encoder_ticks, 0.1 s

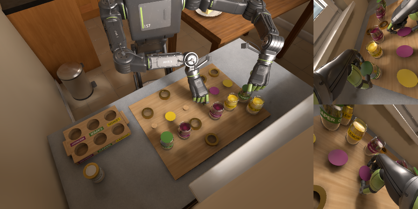R joints 79 0 -94 86 42 -76 79, 487 134 870, 0 0 -100, 97 24 0, 33, tips 15 13 110, 15 79 110, 6 44 74, -10 40 66, -22 39 60. L joints 70 67 -67 88 94 -59 -20, 535 352 940, 0 -1 -100, -81 59 -1, 28, tips 16 -17 107, 16 -77 108, 6 -44 65, -10 -42 58, -22 -41 53. Torso joints 399. Base. Camera 979 -170 1650, -55 9 -83, 22 97 -4
2945,2046,976,3025,2530,1186,2949,33,15,13,110,15,79,110,6,44,74,-10,40,66,-22,39,60,2843,2810,1289,3053,3118,1378,1826,28,16,-17,107,16,-77,108,6,-44,65,-10,-42,58,-22,-41,53,399,0,0,2048

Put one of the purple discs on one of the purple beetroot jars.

2945,2047,976,3025,2530,1186,2949,28,16,18,106,16,76,108,6,44,74,-10,40,66,-21,39,60,2842,2810,1289,3053,3119,1380,1825,31,15,-15,108,16,-79,109,6,-44,66,-10,-41,59,-21,-41,53,399,0,0,2048
